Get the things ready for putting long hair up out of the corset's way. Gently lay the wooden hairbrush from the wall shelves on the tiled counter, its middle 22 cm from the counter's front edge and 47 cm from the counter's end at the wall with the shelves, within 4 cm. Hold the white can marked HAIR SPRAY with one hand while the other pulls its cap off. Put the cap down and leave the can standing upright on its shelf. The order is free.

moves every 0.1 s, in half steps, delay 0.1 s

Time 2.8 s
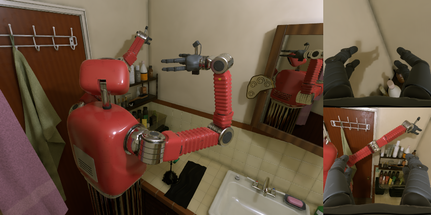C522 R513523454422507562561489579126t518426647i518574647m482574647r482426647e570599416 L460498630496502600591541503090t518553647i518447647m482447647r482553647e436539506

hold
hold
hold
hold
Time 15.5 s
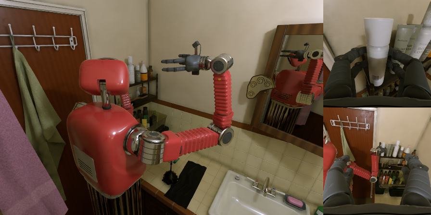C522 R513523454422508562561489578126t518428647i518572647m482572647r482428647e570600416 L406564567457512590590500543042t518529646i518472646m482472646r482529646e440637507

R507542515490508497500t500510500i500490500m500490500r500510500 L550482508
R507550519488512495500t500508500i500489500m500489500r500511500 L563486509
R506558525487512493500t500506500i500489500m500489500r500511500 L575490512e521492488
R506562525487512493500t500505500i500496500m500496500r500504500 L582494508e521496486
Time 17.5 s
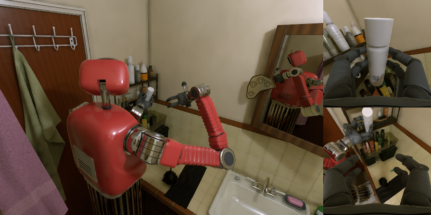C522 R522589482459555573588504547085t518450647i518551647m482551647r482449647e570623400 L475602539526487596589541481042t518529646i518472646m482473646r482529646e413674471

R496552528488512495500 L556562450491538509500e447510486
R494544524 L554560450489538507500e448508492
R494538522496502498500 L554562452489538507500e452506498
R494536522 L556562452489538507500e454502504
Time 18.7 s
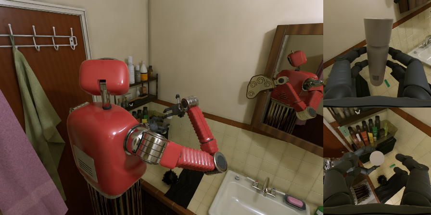C522 R518613497466562571591504540085t518450647i518551647m482551647r482449647e564634403 L509640511584511554545542422042t518529646i518472646m482473646r482529646e389675474

hold
R498498498
hold
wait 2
R498494498
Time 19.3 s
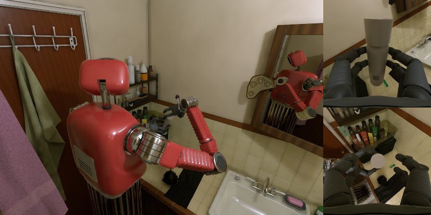C522 R518614497466562571591504540085t518450647i518551647m482551647r482449647e563635403 L510641510585511552543542420042t518529646i518472646m482473646r482529646e389674476

R498494496 L500496500
hold
hold
hold
L498496498 E491503
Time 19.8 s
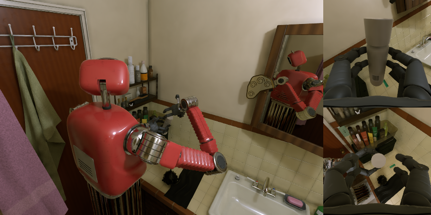C522 R518613497466562571591504540085t518450647i518551647m482551647r482449647e564634403 L510641510585511552543542420042t518529646i518472646m482473646r482529646e389674476

E468513
E438525
E416534
E414534
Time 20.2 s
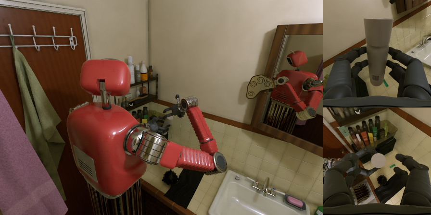C522 R518613497466562571591504540085t518450647i518551647m482551647r482449647e564634403 L510641510585511552543542420042t518529646i518472646m482473646r482529646e389674476

E435526
hold
hold
L499496498
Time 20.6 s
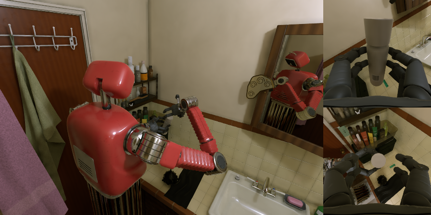C522 R518613497466562571591504540085t518450647i518551647m482551647r482449647e564634403 L510641510585511552543542420042t518529646i518472646m482473646r482529646e389674476

hold
hold
hold
R496508506t500501500
R492520513t500505500i500496500m500496500r500504500
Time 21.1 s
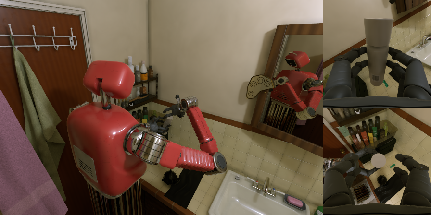C522 R518613497466562571591504540085t518450647i518551647m482551647r482449647e564634403 L510641510585511552543542420042t518529646i518472646m482473646r482529646e389674476

R491530518i500495500m500495500r500505500
R492532520
R492532520i500495500m500495500r500505500e482524502
R491530518t500501500i500495500m500495500r500505500
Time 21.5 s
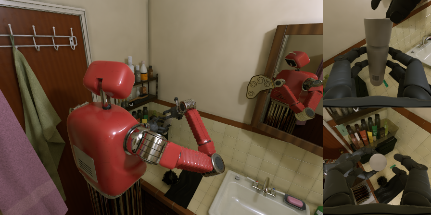C522 R517620501466562571591504540076t518454647i518546647m482546647r482454647e562637403 L510641510585511552543542420042t518529646i518472646m482473646r482529646e389674476

R491528516i500495500m500495500r500505500
R494520513t500502500i500495500m500495500r500505500
R496510506t500504500i500495500m500495500r500505500
Rt500505500i500495500m500495500r500505500
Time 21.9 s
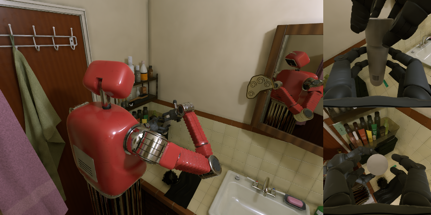C522 R515625504466562571591504540069t518456647i518541647m482541647r482459647e559641404 L510641510585511552543542420042t518529646i518472646m482473646r482529646e389674476

Rt500505500i500495500m500495500r500505500
Rt500505500i500495500m500495500r500505500
Rt500505500i500495500m500495500r500505500
Rt500505500i500495500m500495500r500505500
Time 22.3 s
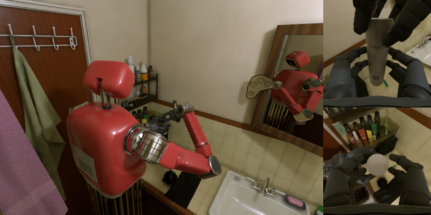C522 R515625504466562571591504540057t518462647i518535647m482535647r482465647e559641404 L510641510585511552543542420042t518529646i518472646m482473646r482529646e389674476

Rt500505500i500495500m500495500r500505500
Rt500505500i500495500m500495500r500505500
Rt500505500i500495500m500495500r500505500
Rt500505500i500495500m500495500r500505500
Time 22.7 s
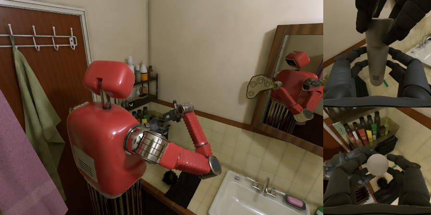C522 R515625504466562571591504540045t518468647i518530647m482530647r482470647e559641404 L510641510585511552543542420042t518529646i518472646m482473646r482529646e389674476

Rt500505500i500495500m500495500r500505500
Rt500505500i500494500m500499500r500505500
Rt500505500i500500499r500501500
R497498499t500505500
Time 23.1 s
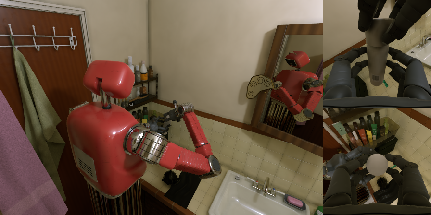C522 R515625504466562571591504540036t518474647i518526647m482527647r482474647e559641404 L510641510585511552543542420042t518529646i518472646m482473646r482529646e389674475

Rt500511496i500481494m500481494r500518494
Rt500521491i500464485m500464485r500534485
R499496498t500522491i500463484m500463484r500534485
R501490496t500521491i500466485m500465485r500534485
R502484493t500524489i500463482m500462482r500538482
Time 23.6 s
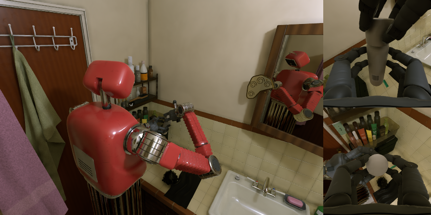C522 R515625504466562571591504540030t519478646i518523646m482524646r482476646e559641404 L510641510585511552543543420042t518529646i518472646m482472646r482529646e389674476

R501480491i500463482m500462481r500539481
R505476490t499525489i500462481m500461480r500539480
R507464485i500461481m500460480r500540480
R510454480t499525489i500460480m500460479r500541479
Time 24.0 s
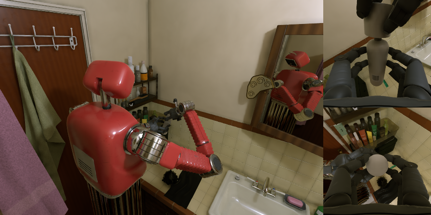C522 R516621503466562571591504540029t520478645i518523646m482524646r482476646e560639404 L510641510585511552543542420042t518529646i518472646m482473646r482529646e389674476

R508452480t499526488i500460479m500459478r500541478
R505462483i500459478m500458477r500542477
R503476490t499527487i500458478m500457477r500543477
Ri500458477m500457476r500543476
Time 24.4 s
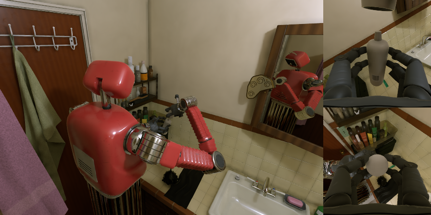C522 R518613499466562571591504540029t520478645i518523646m482524646r482476646e563634405 L510641510585511552543542420042t518529646i518472646m482473646r482529646e389674476

Rt499528486i500457476m500456475r500544475
hold
R499500498 L496494499
R506512494500504500500 L487482507503494497500
R514528486497506499500 L474464516504486492500
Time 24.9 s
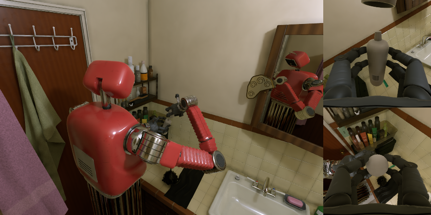C522 R518613499466562571591504540028t520479645i518523646m482524646r482476646e563634405 L510641510585511552543542420042t518529646i518472646m482473646r482529646e389674476

R524550479493508498500e499526460 L460442525504478488500
R533566474491510499500e497532448 L448426533505472485500
R539578472489512500500e497532437 L442420540505468483500e524510477
R540584469489512498500e500528432 L437414545507466483500e533508480
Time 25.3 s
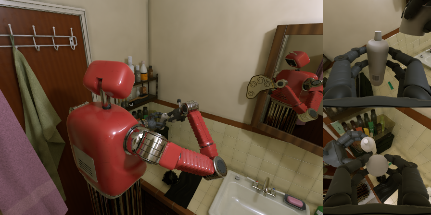C522 R523623496470565570594505535028t520479645i518523646m482524646r482477646e563638397 L502631516578504563556541428042t518529646i518472646m482473646r482529646e390676471

R540582469490512497500e498524435 L439414545507466483500e541506484
R542582468489512498500e494520434 L439414545507464483500e548502487
R542582468489512498500i501457476m501455474r501544475 L441416542506466481500e552498492
R542584468489514498500 L439414543508466480500e558494501
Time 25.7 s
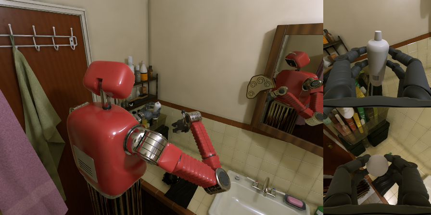C522 R532640490477570567596506527028t520479645i518523646m482524646r482477646e562644384 L489614526560493580576535446042t518529646i518472646m482473646r482529646e398677468

R541584471489514498500 L437414545509466482500e560492508
R541580471489512498500 L438416547507466483500e563486516
R543584470489512498500 L437418550507464483500e563480522
R542582468490512497500 L439424551505466483500e561476527
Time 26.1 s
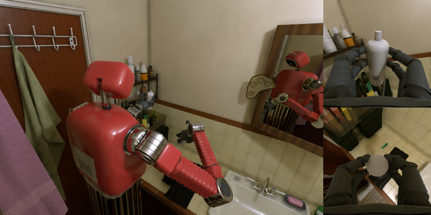C522 R540658484484576563598506517028t520479645i518523646m482524646r482477646e560647372 L476596536538482591591527467042t518529646i518472646m482472646r482529646e410675470

R540582469490512497500 L441430548498466484500e572468530
R542584468489514498500t498528487i501457476m501455474r501544475 L441434548490466484500e584458534
R540584469489514498500i501457476m501455474r501544475 L444442547485466486500e590450538
R543582470489512498500i501457476m501455474r501544475 L447444548483466489500e585442542
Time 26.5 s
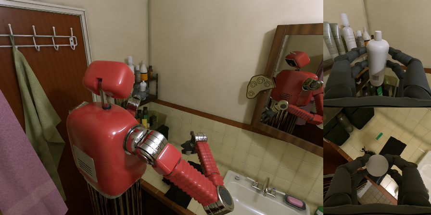C522 R548674478490580559599506509028t520479645i518523646m482524646r482477646e558648363 L465584545516479597598517487042t518529646i518472646m482472646r482529646e425668476

R541582471489512498500i501457476m501455474r501544475 L448446550483466489500e577436545
R541582471490514497500i501457476m501455474r501544475 L444446552483466487500e569428550
R538582470490512497500i501457476m501455474r501544475 L444448552485468486500e557426552
R540582469489512498500i501457476m501455474r501544475 L440448553485466486500e547420556
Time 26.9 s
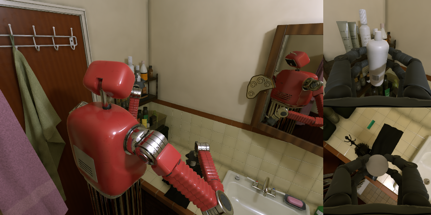C522 R557691472496585553600505500028t519479645i518523646m482524646r482477646e556650359 L453573556491491599599508509042t518529646i518472646m482472646r482529646e441655486

R542582468489512498500i501457476m501455474r501544475 L441452548483466487500e538420554
R543582470489514498500i502457476m501455474r501544475 L439456545483468489500
R540586469490514495500i502457476m502455474r502544475 L439464532486474490500
R539584472490514495500i502457476m502455474r502544475 L442474521491480493500
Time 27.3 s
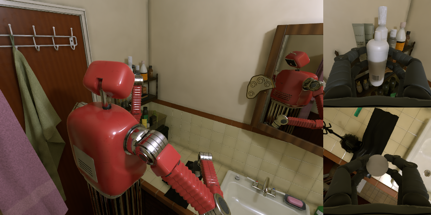C522 R567711465502589546599503490028t519479645i518523646m482524646r482477646e553652357 L439563567466507594594501534042t518529646i518472646m482472646r482529646e449639497

R532584476490512497500i502457476m502455474r502544475 L441482508496488495500
R528580482491510499500i502457476m502455474r502544475 L439488502
R519578487i502457476m502455474r502544475 L437492497500500500500t500469488i500545476
R512572492497502499500i502457476m502455474r502544475 L438496492
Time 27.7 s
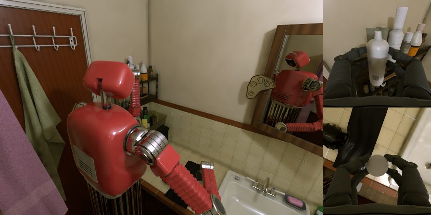C522 R574727461507591540598501482028t519479645i518523646m482524646r482477646e550656360 L428560570457512589590500543042t518529646i518472646m482472646r482529646e449633502

R507570495i502457476m502455474r502544475 L438498486e476508517
R504572499i502457476m502455474r502544475 L437500484
R501570502i502457477m502455474r502544476 L440502485
R499570504i502457477m502455474r502544476e473524537 L445504488
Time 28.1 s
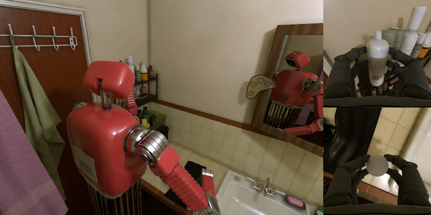C522 R576745459507592538598500480028t519479645i518523646m482524646r482477646e547659365 L414560569457512590590500543042t518529646i518472646m482473646r482529646e445634506

R501568504i502457477m502455474r502544476 L461506491
R499564503i502457477m502455474r502544476 L476510493
R500546500i502457477m502455474r502544476 L490510497
R499532498i502457477m502455474r502544476 L497512497
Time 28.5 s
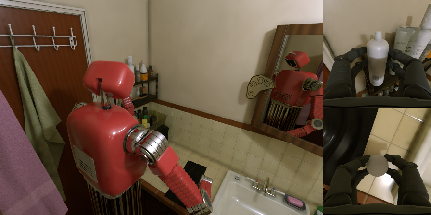C522 R577758460507592538598500480028t519479645i518523646m482524646r482477646e542664374 L406562567458512590590500543042t518529646i518472646m482473646r482529646e442635507

R502512499i502457477m502455474r502544476
Ri502457477m502455474r502544476
Ri502457477m502455474r502544476
R497498499i502457477m502455474r502544476
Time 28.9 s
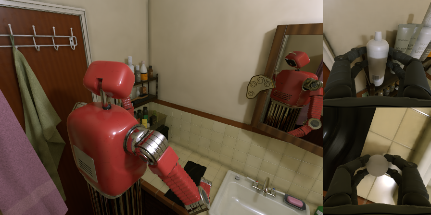C522 R577764461508592538598500480028t519479645i518523646m482524646r482477646e541664377 L405564567457512590590500543042t518529646i518472646m482473646r482529646e441637506

Ri502457476m502455473r502544475
Ri502457476m502455473r502544475
R499500498i502457477m502455474r502544476
R499504498i502457477m502455474r502544476
R500508500i502457477m502455474r502544476
R500508500t499527487i502457476m502455473r502544475
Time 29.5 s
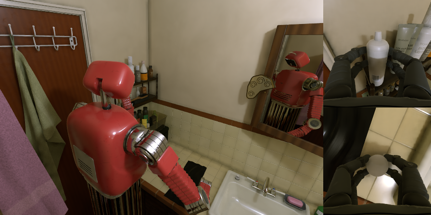C522 R577765460508592538598500480028t519479645i518523646m482524646r482477646e541665377 L405564567457512590590500543042t518530646i518472646m482473646r482529646e441637506

R500508500i502457476m502455473r502544475
R499498498i502457477m502455474r502544475
Ri502458477m502456474r502544475
Ri502458477m502455473r502544475
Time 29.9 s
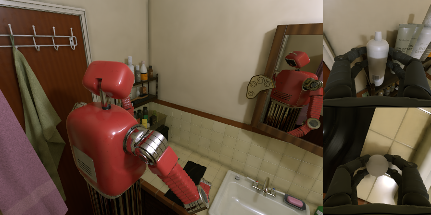C522 R576766461508592538598500480028t519479645i518523646m482524646r482477646e540665378 L405564567457512590590500543042t518529646i518472646m482473646r482529646e441637506

Ri502458477m502455474r502544476
Ri502458477m502455474r502544475
Ri502457477m502455474r502544475
Rt499524490i502463482m502460479r502539481 Lt500473490i500540481m500539481r500460483
Rt499510497i501483495m501482494r501518495 Lt500488497i500518495m500518495r500482495
Rt500499500i500499500m500500501r500500501 Lt500501500i500500501m500500501r500500501
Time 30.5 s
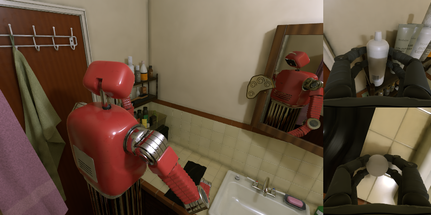C522 R577766461508592538598500480028t519478645i518523646m482524646r482476646e540665378 L405564567457512590590500543042t518530646i518472646m482472646r482529646e441637506

Ri500501500m500501500r500499500 Li500499500r500501500
R499498498 Lm500499500
Rt500500499m500500499 Lt500500499i500500499r500500499
Rt500499500i500501500m500502500r500499500 Lt500502500i500499500m500499499r500501500
Rt500494500i500506500m500506500r500495500 Lt500506500i500494500m500493499r500506500
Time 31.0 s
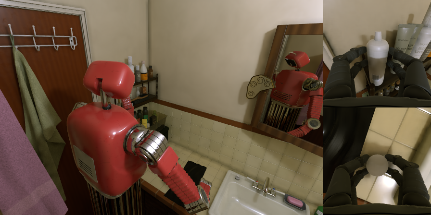C522 R577766461508592538598500480034t519476645i518526646m482527646r482474646e541665378 L406564567457512590590500543047t518532646i518469646m482470647r482532646e441637506

Rt499488501i500511500m500510500r500490500 Lt500510501i500489500m500487500r500511500
Rt499485501i500514500m500512500r500487500 Lt500510501i500489500
Rt499490501i500510500 Lt500505500
Lt500502500
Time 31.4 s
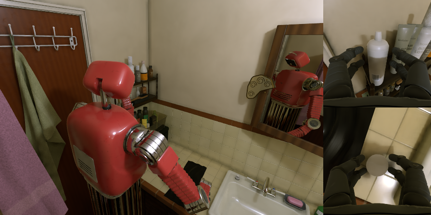C522 R577766460508592538598500480058t518463646i518537646m482537647r482463647e540665378 L406564567457512590590500543067t518542647i518459647m482459647r482541646e441637506

Rt500499500r500498500 Lm500499500
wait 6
L507496483
L517492464
R499482498 L535492454498500501500
